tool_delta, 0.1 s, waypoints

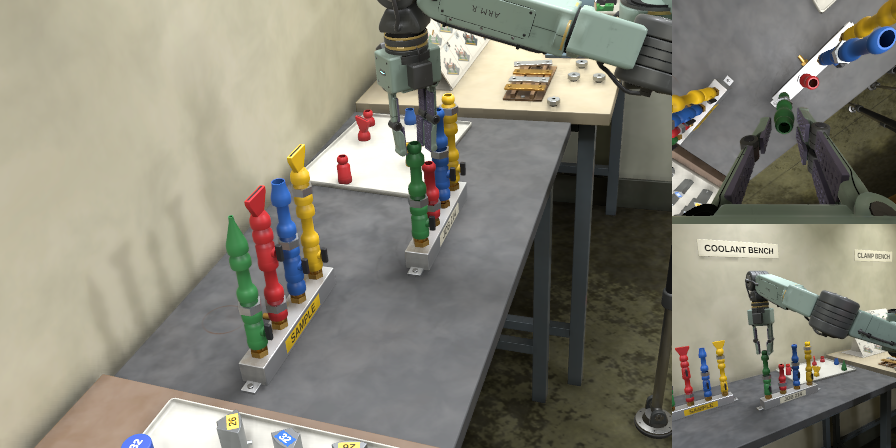R 61 511 1108, 0 100 0, 92 0 40, 32. Base. Camera 717, -6 50 86, 99 12 0

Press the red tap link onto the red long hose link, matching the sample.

R523500482500500501500 B500501501
